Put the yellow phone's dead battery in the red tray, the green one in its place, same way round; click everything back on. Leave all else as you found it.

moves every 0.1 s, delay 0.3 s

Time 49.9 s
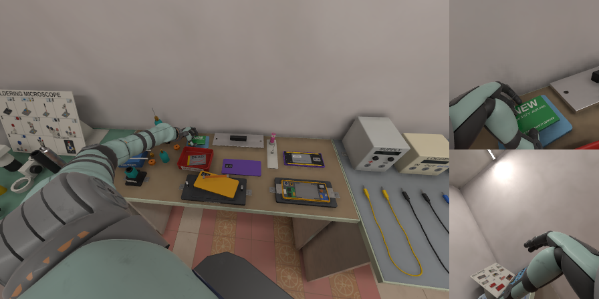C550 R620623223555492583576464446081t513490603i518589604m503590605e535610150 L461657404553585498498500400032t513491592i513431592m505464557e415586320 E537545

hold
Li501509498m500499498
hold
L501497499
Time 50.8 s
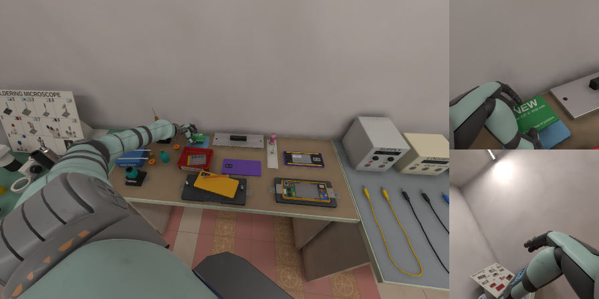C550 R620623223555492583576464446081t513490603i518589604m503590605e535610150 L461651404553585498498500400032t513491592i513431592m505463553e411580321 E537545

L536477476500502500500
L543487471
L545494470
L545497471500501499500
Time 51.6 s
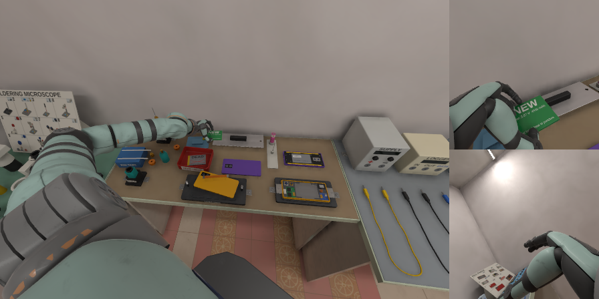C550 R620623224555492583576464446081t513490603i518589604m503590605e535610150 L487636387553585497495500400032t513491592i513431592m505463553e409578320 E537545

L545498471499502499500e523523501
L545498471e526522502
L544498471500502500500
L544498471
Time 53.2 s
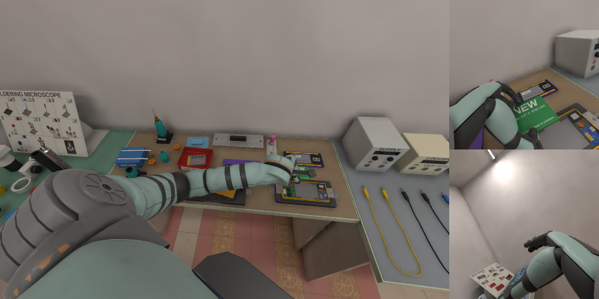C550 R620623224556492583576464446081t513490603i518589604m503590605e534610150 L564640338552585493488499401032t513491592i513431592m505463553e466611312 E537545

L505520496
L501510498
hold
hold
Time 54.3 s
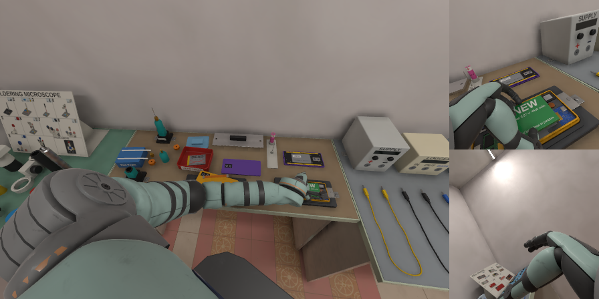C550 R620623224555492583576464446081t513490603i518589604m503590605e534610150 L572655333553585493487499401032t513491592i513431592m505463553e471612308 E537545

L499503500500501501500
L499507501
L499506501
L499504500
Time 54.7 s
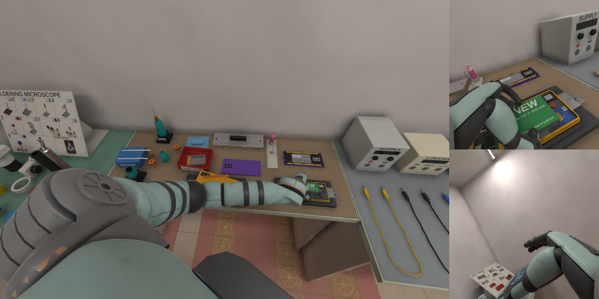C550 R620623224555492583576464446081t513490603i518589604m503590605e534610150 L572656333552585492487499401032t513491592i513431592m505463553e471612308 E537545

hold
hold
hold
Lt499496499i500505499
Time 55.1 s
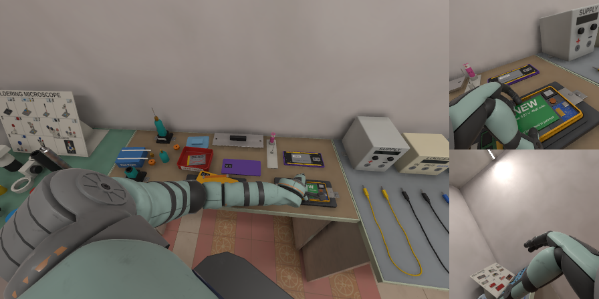C550 R620623224555492583576464446081t513490603i518589604m503590605e534610150 L572658334552585492486499401032t514491592i513431592m505463553e472612308 E537545

Lt499500500i500501500
Lt500501501i500499501
Lt501502502i500498502
Lt500503503i500497504
Lt500503503
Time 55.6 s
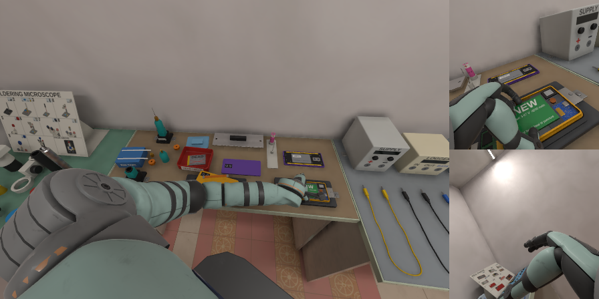C550 R620623224555492583576464446081t513490603i518589604m503590605e534610150 L572658334552585492486499401032t514491592i513430592m505463553e472612308 E537545

Lt500504503i500497503
Lt499505502i500496502
Lt499506502
Lt498506501i500495501
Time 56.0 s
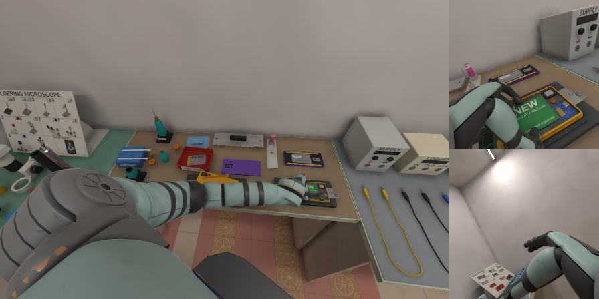C550 R620623224555492583576464446081t513490603i518589604m503590605e535610150 L572658334552585492486499401032t515491595i513430595m505463553e472612308 E537545

Lt498507501i500494501
L501500499t498508501
L501498499t498508500i500493500
L501495499t498509500
L500491499t498510500i499492500
L500487499
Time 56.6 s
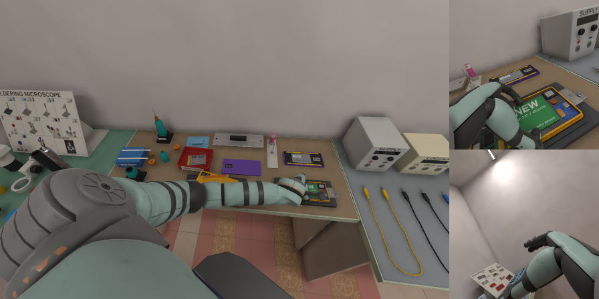C550 R620623224555492583576464446081t513490603i518589604m503590605e534610150 L572657334552585492486499401032t514491596i513430597m505463553e472612308 E537545

L499489500t500500499i500499500m500501503
Lt500496499i500503500m500501506
L499497500m500501506
Lm500500505
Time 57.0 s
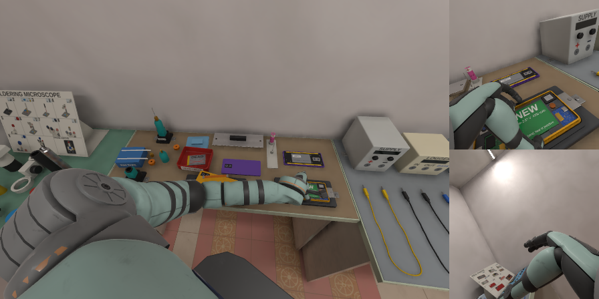C550 R620623224555492583576464446081t513490603i518589604m503590605e534610150 L572654334552585492486499401044t513499596i513423597m505463554e471612308 E537545

Li500501499m500500504
L497494499500500501500t500496496i500506495e499498503
L494486500501500502500t501489495i501511495e496497505
L488478501501500503500t501489496i501512497e491498505
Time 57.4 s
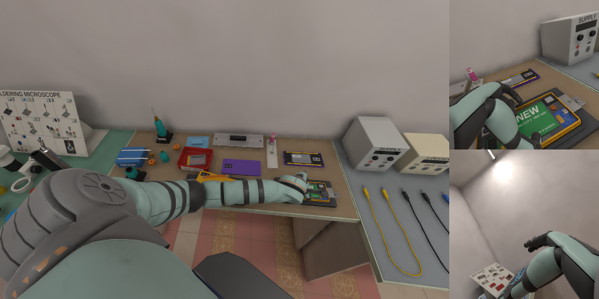C550 R620623224555492583576464446081t513490603i518589604m503590605e534610150 L572653334552585492486499401038t513495596i513426596m505464561e471612308 E537545

L479471502501501505500t501489498i501510499e486499506
L468471503501501507500t501490499e478500506
L457478504501501508500i501505500e470500505
L450486505502502509500t500501500i501503499e464500504
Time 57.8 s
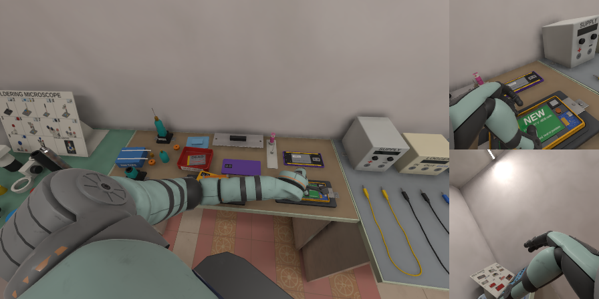C550 R620623224555492583576464446081t513490603i518589604m503590605e534610150 L566645334548588493486500401020t513484591i514439592m505464562e467612311 E537545

L447493506502501509500t500496497i502511495m500500498e461498503
L446498505501501510500t500501500i500502500m500499500e459496502
L446499505501501510500t500498500e458493502
L446499506501501509500t501494498i501504499m500499500
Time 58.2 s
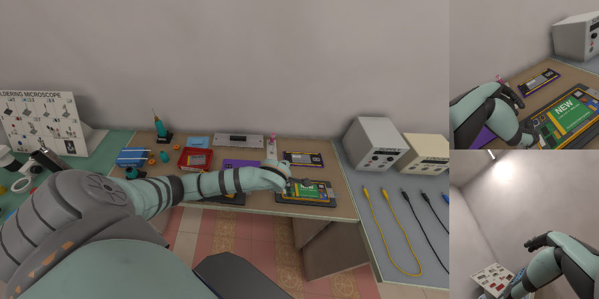C550 R620623224555492583576464446081t513490603i518589604m503590605e535610150 L546639336536593495484501401011t514479590i515446590m505464562e452611312 E537545

L446498506502501509500t501499501i500498501m500500501
L447498505502502510500t500501501
L447499505501501510500e458479500
L446502505501501510500e457475499
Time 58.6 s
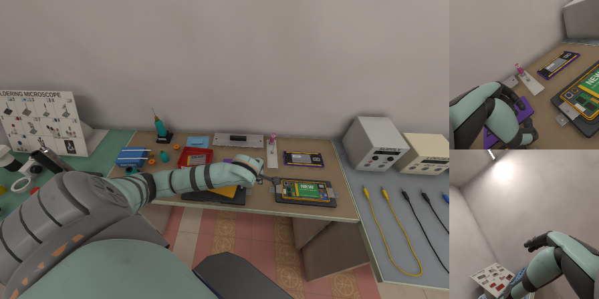C550 R620623224555492583576464446081t513490603i518589604m503590605e535610150 L522639339524597496482501402006t515474589i516449590m505463561e434607312 E537545

L447505506502501510500e459473497
L453512505502501509500
L462521504501501508500
L473525503501501506500
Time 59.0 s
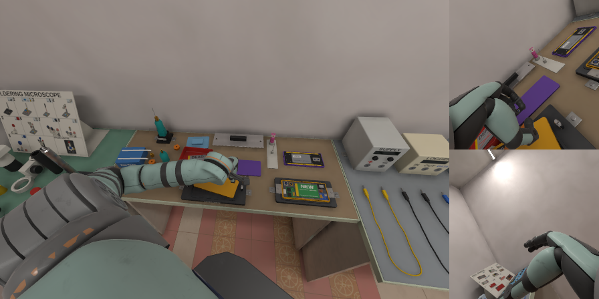C550 R620623224555492583576464446081t513490603i518589604m503590605e535610150 L499640342509600498480500402010t514477591i515445592m505463562e415597312 E537545

L483521501501500504500
L491514500500500502500
L497506500
L500500500500500501500
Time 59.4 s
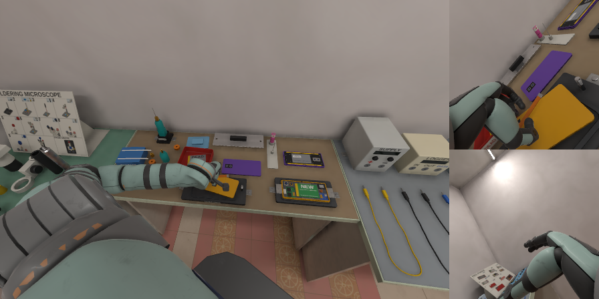C550 R620623224555492583576464446081t513490603i518589604m503590605e535610150 L486650343501600500479500402010t514477591i515445592m505463562e408593308 E537545

hold
hold
L501500503500498500500
L501501507500495500500
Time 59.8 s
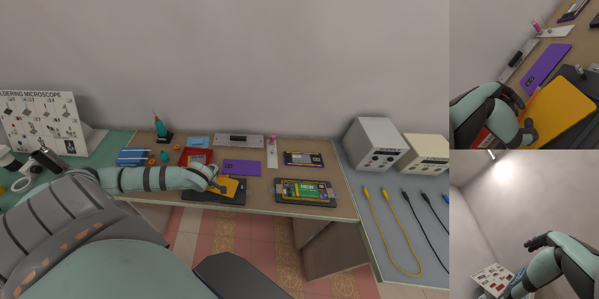C550 R620623224555492583576464446081t513490603i518589604m503590605e535610150 L485652343499600500479500402010t514477591i515445592m505463562e408593308 E537545

L501503511500492500500
L501504514500490499500
L501504516501490500500
L501504516501490500500
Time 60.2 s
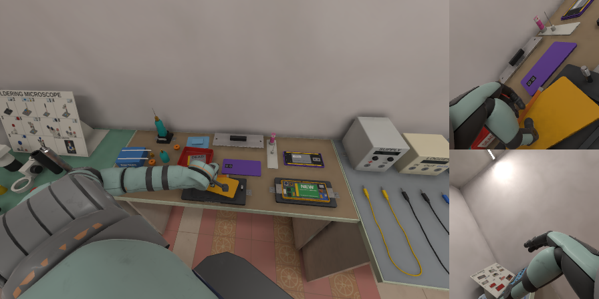C550 R620623224555492583576464446081t513490603i518589604m503590605e535610150 L485653346499600499486499401010t514477591i515445592m505463562e410595308 E537545

L501504513500491500500
L501502509500493500500
L501500504e503501503
hold
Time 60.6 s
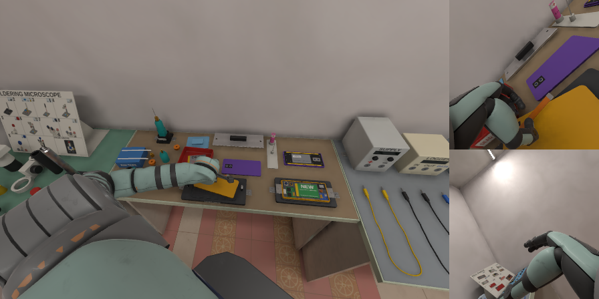C550 R620623224555492583576464446081t513490603i518589604m503590605e535610150 L485655353500600500500500400010t514477591i515445592m505463562e414600308 E537545

hold
hold
hold
hold
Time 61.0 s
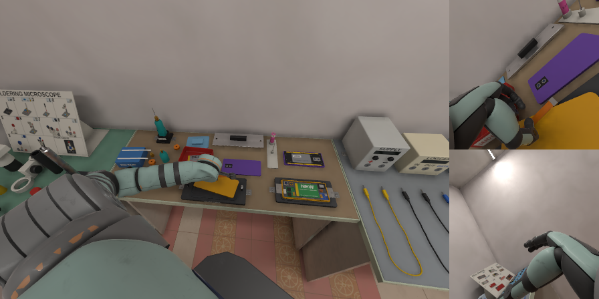C550 R620623224555492583576464446081t513490603i518589604m503590605e535610150 L486655354500600500503500400010t514477591i515445592m505463562e415600309 E537545

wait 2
L499504498
L498509497
L498509497
L498507498
L499508499
L499509500500500500500t500502503
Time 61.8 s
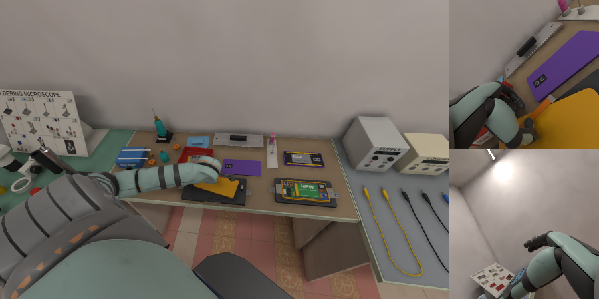C550 R620623224555492583576464446081t513490603i518589604m503590605e535610150 L485658353500600500503500400009t514476590i515445592m505463562e415600308 E537545

L499509501t500503504
Lt501504505
L498508501t501505506
Lt501505507
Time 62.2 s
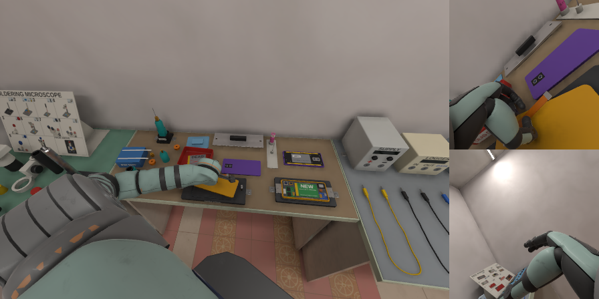C549 R620623224555492583576464446081t513490603i518589604m503590605e535610151 L485659354500600500503500400007t514474587i515445592m505463562e415601309 E537545

Lt501506507
L499504501t501506508
L499500501t501507508
Lt500508507
L499503500
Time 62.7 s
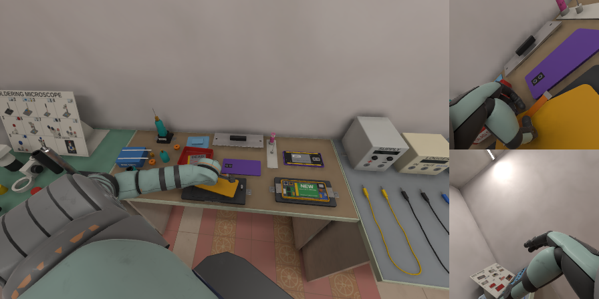C549 R620623224555492583576464446081t513490603i518589604m503590605e535610151 L485658354500600500503500400008t515474588i515445592m505463562e415601309 E537545

Lt500508505
hold
hold
L498508499
L497512499t500508504
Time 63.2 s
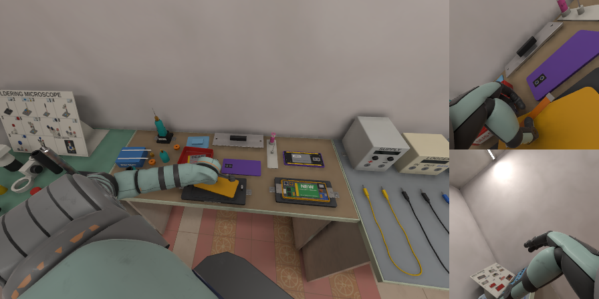C550 R620623224555492583576464446081t513490603i518589604m503590605e535610150 L485657354500600500503500400009t515475591i515445592m505463562e415600308 E537545

L497515499
L497516500t499509505
hold
hold
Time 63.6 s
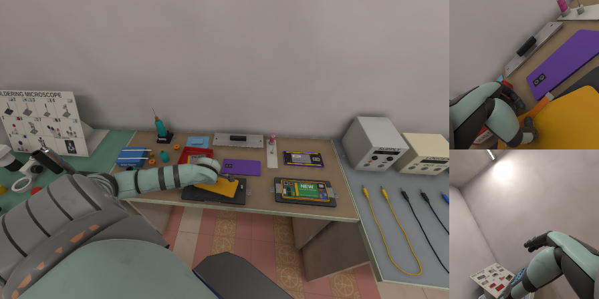C549 R620623224555492583576464445081t513490603i518589604m503590605e534610151 L485658354500600501503501400008t515475589i515445592m505463562e415601309 E537545

Lt499510508
L497513501500500501500t499510508
Lt499510508
Lt499507506i500503500
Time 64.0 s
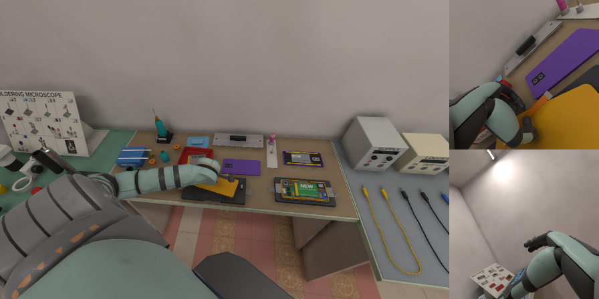C549 R620623224555492583576464446081t513490603i518589604m503590605e534610151 L485659354500600500503500400009t515475587i515445592m505463562e415601309 E537545

L497512501t499501504i500505500
L497510501i500505500
L497509501t500500504i501505500
Lt500500505
Lt500499505i500500499
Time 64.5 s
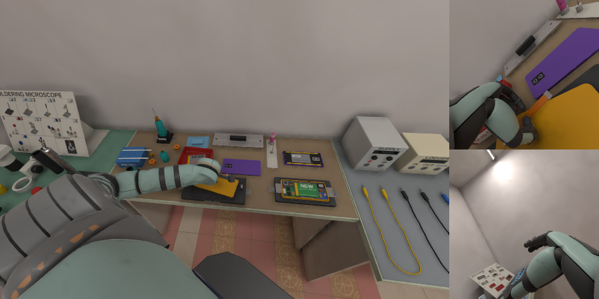C549 R620623224555492583576464446081t513490603i518589604m503590605e534610151 L484659354500600500503500400006t515475586i515448592m505463562e415601309 E537545

Lt500499505
hold
L498507502
L498506502t500500505
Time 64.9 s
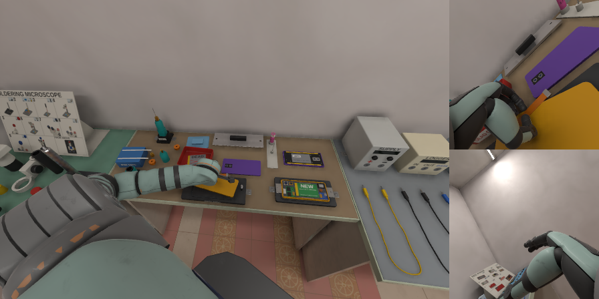C549 R620623224555492583576464446081t513490603i518589604m503590605e534610151 L484659354500600500503500400003t515472586i515449592m505463562e415601308 E537545

L498504502
L498500502t500500505
L499497502t500499504e498496503
L499493501t499502502i500502499
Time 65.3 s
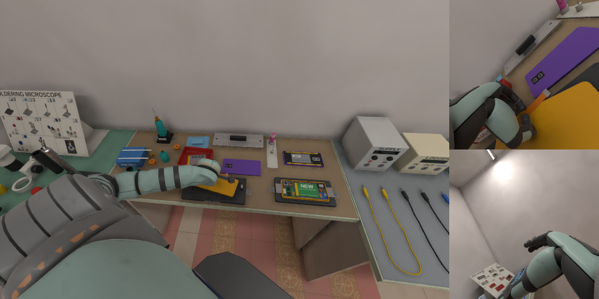C549 R620623224555492583576464446081t513490603i518589604m503590605e534610151 L484659354500600500503500400003t515471586i515448592m505463562e415601308 E537545

L499489500t500499499i501505498m500500497
L500491500t500498498i501505498
L500496499m500500497
Lt500497502i500502502m500500502
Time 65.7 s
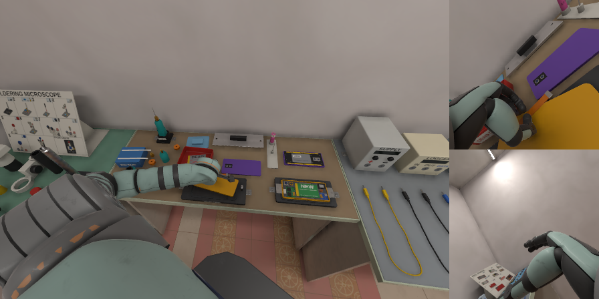C550 R620623223555492583576464446081t513490603i518589604m503590605e535610150 L484657353500600500503500400002t515471590i515449591m505463562e414599308 E537545

Li500502502
Lt500498502i500503502
L501498500t499496500i500504500
L503491499t500500499i500501499
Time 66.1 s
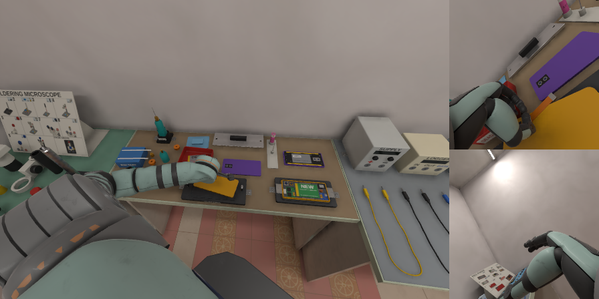C550 R620623224555492583576464446081t513490603i518589604m503590605e535610150 L484655353500600500503500400000t515468590i516454591m505463560e414599308 E537545

L507483498500501500500t500497498i500503498m500500499
L514475496m500500498
L521469494500501500500t501495498i501504498m500500497
L532471492500502500500t500498499i500502499m500500497e526510509
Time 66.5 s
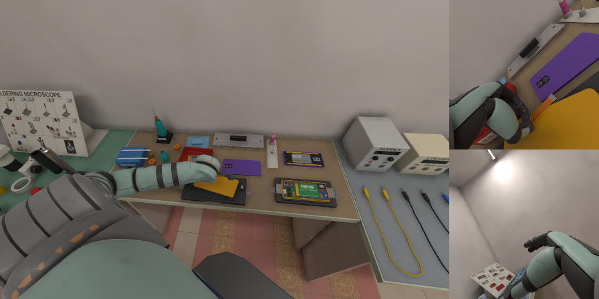C550 R620623224555492583576464446081t513490603i518589604m503590605e535610150 L485653353500600500503500400000t515466590i516456592m505463562e415599309 E537545

L542477490500503500500m500500497e537515510
L548486488500503500500e545519507
L549494487500502500500e548518503
L550497488500502500500e549514501
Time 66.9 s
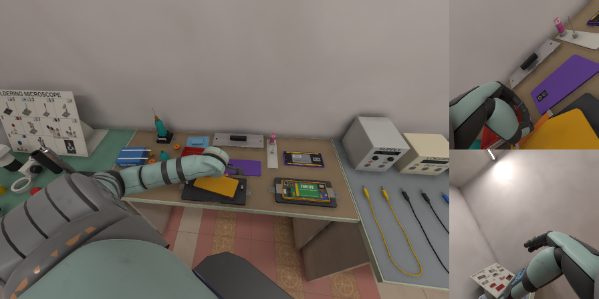C550 R620623224555492583576464446081t513490603i518589604m503590605e535610150 L497641350500600500500500400000t515466590i516456591m506463559e426604312 E537545

L550498488500503500500e549510500
L550499487500503500500e548507499
L550499486500502499500e547503499
L550499487500502499500e546500499
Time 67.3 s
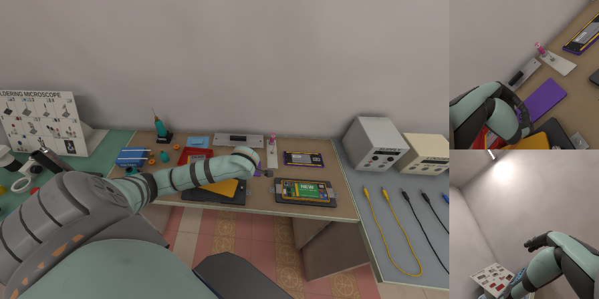C550 R620623224556492583576464446081t513490603i518589604m503590605e535610150 L518639345499600500497500400000t514466590i516456591m506463557e447611313 E537545

L549498487500503499500e545496499
L549499487500503499500e544492498
L549502487500503499500e543489498
L546510488i500501499e540487498
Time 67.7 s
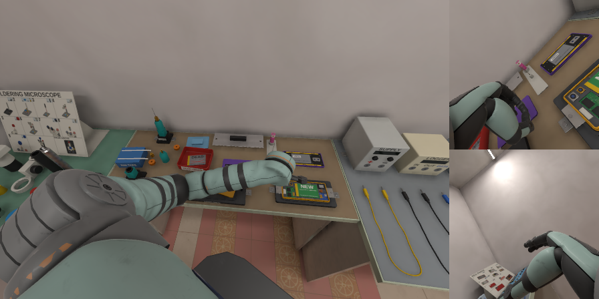C550 R620623224556492583576464446081t513490603i518589604m503590605e534610150 L540639339499600500493500400000t514466590i516456591m506463557e468610312 E537545

L541520489500502499500
L531527492500502499500
L521530495500502499500
L512526497
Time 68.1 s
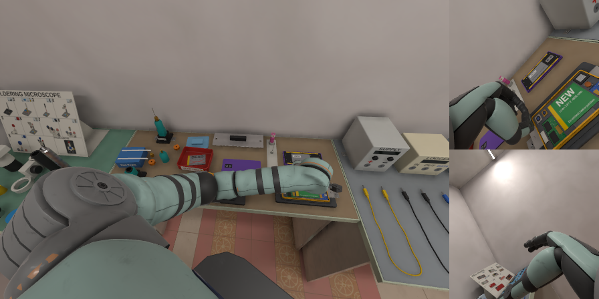C550 R620623224556492583576464446081t513490603i518589604m503590605e534610150 L561643334499600500490500401000t514466590i516456591m506463557e486605310 E537545

L507520498500501499500
L502510500
L499502500
hold
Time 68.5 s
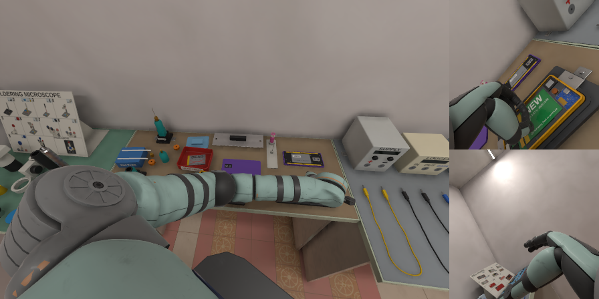C550 R619623224556492583576464446081t513490603i518589604m503590605e534610150 L570655332499600500487500401000t514466590i516456591m506463557e493603308 E537545

hold
hold
hold
hold
